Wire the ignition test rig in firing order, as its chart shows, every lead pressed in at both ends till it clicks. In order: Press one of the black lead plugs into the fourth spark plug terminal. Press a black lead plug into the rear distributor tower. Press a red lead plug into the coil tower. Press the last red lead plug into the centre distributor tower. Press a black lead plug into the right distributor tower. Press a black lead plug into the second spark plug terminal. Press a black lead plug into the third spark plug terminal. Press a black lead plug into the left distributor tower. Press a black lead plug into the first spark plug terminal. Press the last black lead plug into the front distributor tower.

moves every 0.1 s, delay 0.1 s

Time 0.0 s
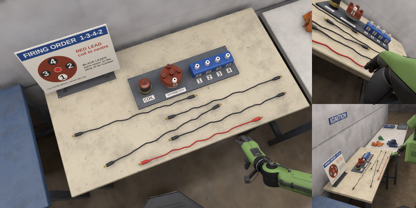C571 R592790291500600500479500598096t515488623i521606624m504606625r487607622e644691240

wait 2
Ri501500500r500489501
Ri502500500m501500500r500458494
Ri502500500m502500500r502437467
Rm502500500r503451448
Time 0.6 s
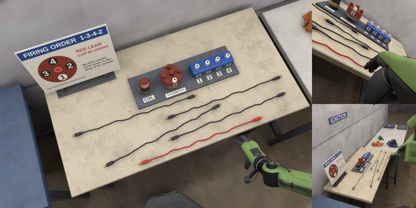C571 R592790291500600500479500598096t515488623i523605624m505606625r487575620e644691240

Rr502480458
Rr501497480
Rr500499493
Rr500500495
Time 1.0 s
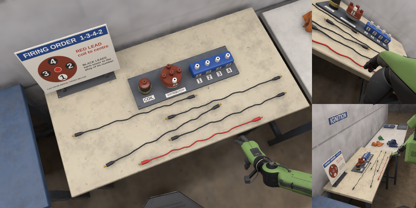C571 R592790291500600500479500598096t515488623i523606624m506606625r490540570e644691240

B500500496
B500500487
B500500473
B500500459
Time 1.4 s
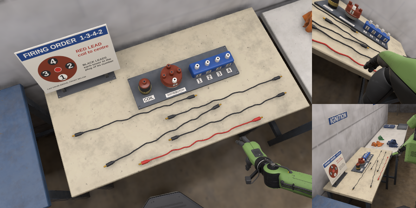C571 R594790290500600500481500598096t515488623i523606624m506606625r490540566e644691238

B500500447
R501500499 B500500437
B500500429
R500500499 B500500423
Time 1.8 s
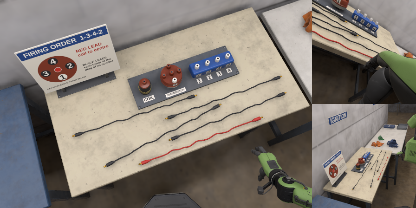C571 R609790278500600500496500600096t515488623i523606624m506606625r490540566e650691221

B500500420
B500500420
B500500422
B500500426
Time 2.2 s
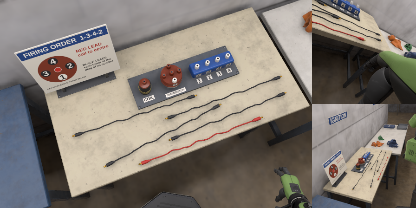C571 R627790257500600500519500598096t515488623i523606624m506606625r490540566e654692192

B500500433
B500500443
B500500454
B500500467
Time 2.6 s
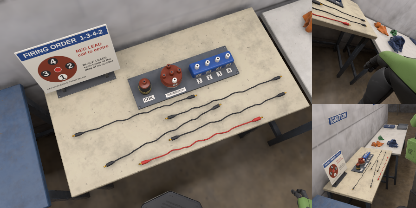C571 R638790237500600500536500593096t515488623i523606624m506606625r490540566e653692167

B500500480
R500499501 B502500493
B511500500
B524500502
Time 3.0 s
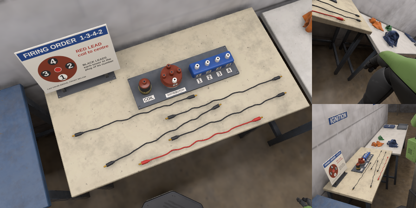C571 R640790231500600500541500591096t515488623i523606624m506606625r490540566e651692159

B539500501
B550500501
R501501504 B559500501
B564500501
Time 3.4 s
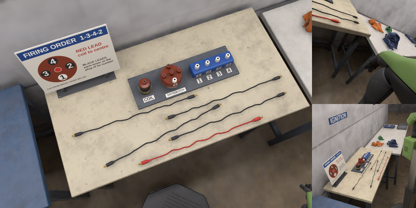C571 R647790247500600500541500591096t515488623i523606624m506606625r490540566e657691172

B565500501
B561500501
B554500500
B544500500
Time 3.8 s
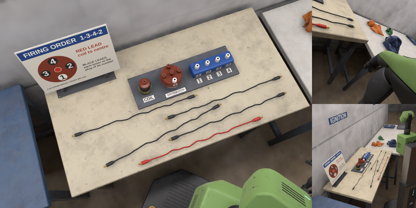C571 R657790272500600500541500591096t515488623i523606624m506606625r490540566e668691196

B531500500
B516500500
B504500503
B499500511
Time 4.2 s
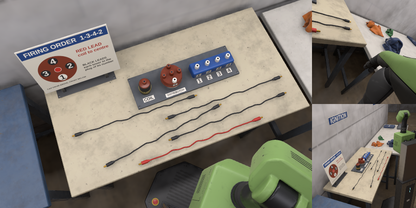C571 R662790282500600500540501591096t515488623i523606624m506606625r490540566e673691209

B499500523
B500500535
B500500545
B500500554
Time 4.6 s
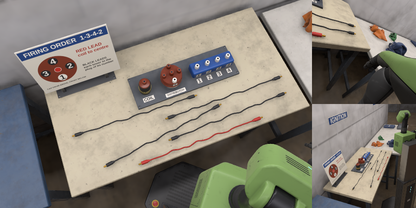C571 R658790289500600500534500594096t515488623i523606624m506606625r490540566e674691216

B500500562
R499499499 B500500569
B500500575
B500500580
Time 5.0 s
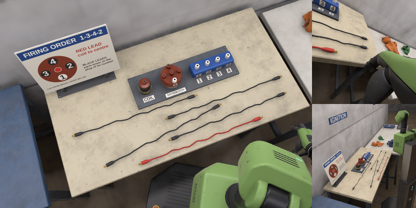C571 R647790308500600500517500599096t515488623i523606624m506606625r490540566e676691238

R499500501 B500500584
B500500585
R499499500 B500500586
B500500584
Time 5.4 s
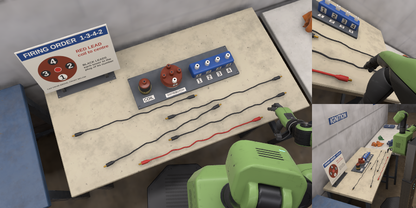C571 R627790330500600500493500600096t515488623i523606624m506606625r490540566e673691268

B500500581
B500500577
B500500572
B500500564
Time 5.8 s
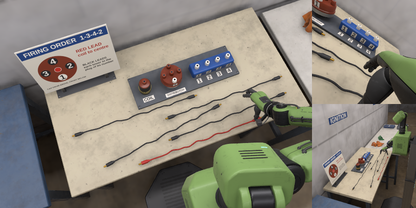C571 R604790346500600500470500596096t515488623i523606624m506606625r490540566e662691296

R500500499 B500500555
B500500546
B500500537
B500500526
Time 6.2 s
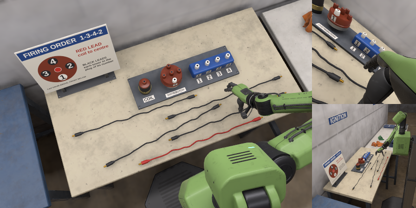C571 R587790353500600500456500590096t515488623i523606624m506606625r490540566e651691314

B500500515
R501500499
hold
hold
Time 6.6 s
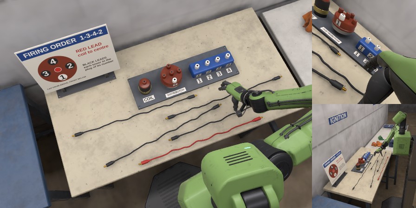C571 R582790355500600500453500588096t515488623i523606624m506606625r490540566e647691319

R500500500
hold
hold
hold
R495493501504499499500t500507501i500489501m500493500
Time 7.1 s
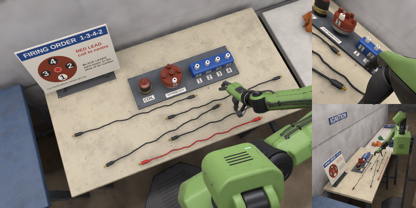C571 R583790355500600500453500588096t515488623i523606624m506606625r490540566e647691319

R490486502507499499500t500512501i500485501m500488500
R486482502510501502500t500512501i501487500m500488500
R483484503511504506500t500512500i501489500m500488500
R481486503511507509500t500513500i500488500m500488500
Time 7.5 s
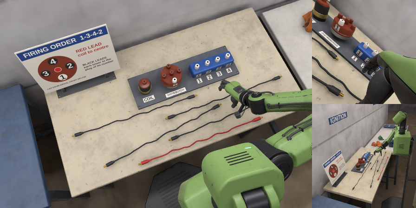C571 R579786356500600508453493588079t515499624i523591625m506595625r490540566e650696314

R478488504511510510500t500512500i500488500m500488500
R475490504510512508500t500512500i500488500m500488500
R472492505507512506500t500511500i500488500m500488500
R470494507504511503500t500510500i500493500m500488500
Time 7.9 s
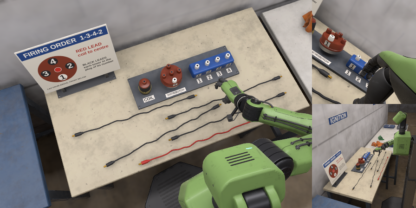C571 R571780358490597524467474591049t515514624i524576625m506580625r490540566e650726291

R467496509501509499500t500509500i500494500m500493500
R464496510497506495500t500503500m500495500
R465496511493502493500t500504500m500497500
R468499510491498491500t500502499i500498499m500498499
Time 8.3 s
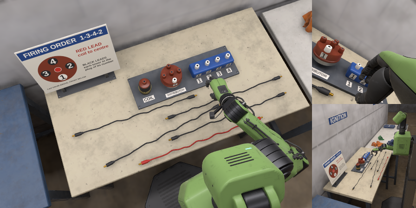C571 R558778361494596527478473594028t515524624i524567626m506569625r490540566e622760280

R472503509490494490500t501512497i499494498m500494498r500500498
R478507506490493491500t500502500i500499500m500499500r501500500
R483509505490494492500t501508498i499496499m500496499r500500499
R488513503491495494500t499496501i500503501m500502501r500500501
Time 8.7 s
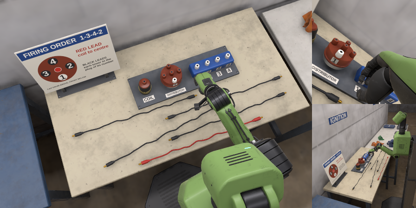C571 R547779365505599513470489595016t516532623i523563624m506564624r490540565e594770286

R492515502493497496500
R496512501495499498500
Rt500498501
hold
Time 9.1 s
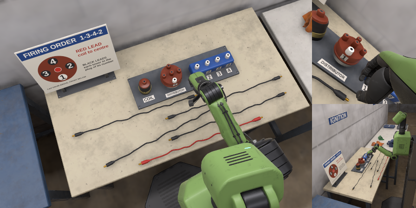C571 R544784365511599503465501594022t515529624i523565625m506566625r490540566e586771290

hold
R499508499
R498516499499500501500
R498522497499501502500
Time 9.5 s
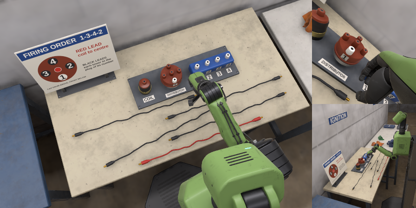C571 R544785365511599502465501594023t515528624i523565625m506566625r490540566e586771289

R498523497499501503500
R498525497499501502500
R498525497499501502500
R498522498
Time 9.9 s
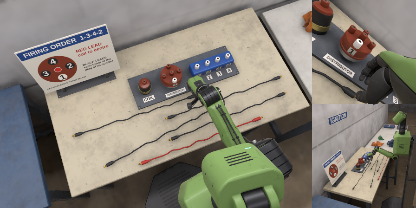C571 R543795364508600500466502594023t515528624i523565625m506566625r490540566e587772285

R499519498500500501500
R500514499500500501500
R500511498
R501508497
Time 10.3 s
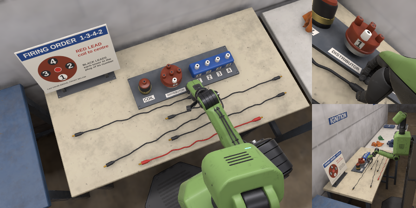C571 R542803363506600500467502594023t515528624i523565625m506566625r490540566e587772281

R501506496
R501505498
R500507500
R500507500
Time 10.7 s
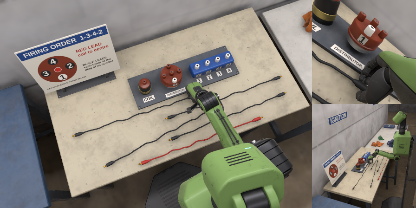C571 R543806362506600499467502594023t515528624i523566625m506566625r490540566e588772280

R500507499
R501506498499500500500
hold
Rm501501501
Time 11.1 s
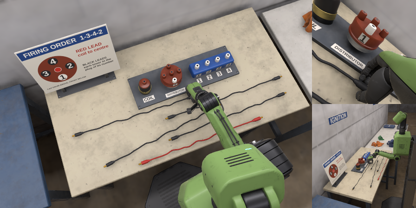C571 R543807362505600501467501594023t515528624i523566625m506566625r490540566e588772279

hold
Rt500505500i500496500m500497501
Rm500496500
Rt500505500i500495500m500495500
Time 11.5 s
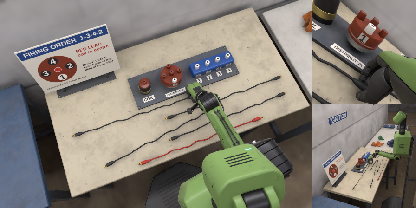C571 R543807363505600501467501594019t515530625i523564625m506565626r490540566e588772279

R500505499t500505500i500495500m500495500
Rt500501500m500496500
Rt501509497i500497498m500497498
Rt502524491i499490496m499491495r500500498
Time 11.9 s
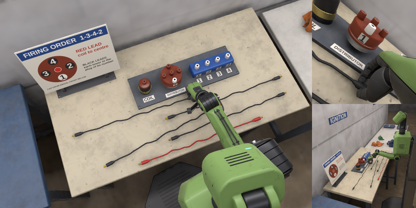C571 R543807363505600501467501594013t515532625i523561626m506560626r490540566e588772279

Rt504535483i498484493m499486492r500500497
Rt505536481i497482493m499483491r500500497
Rt505537480i496481492m499482490r500500497
Rt505537480m498481490r500500497
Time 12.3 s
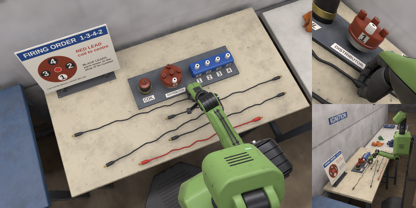C571 R543807362505600500467501594009t515536624i524560625m508560625r490540563e588772279

Rr500500497
Rt505535482i498482493m496482491r500500497
R503502500500500500500t504533484i498483494m496484492r500501497
R506492501503501501500t504531485i498484494
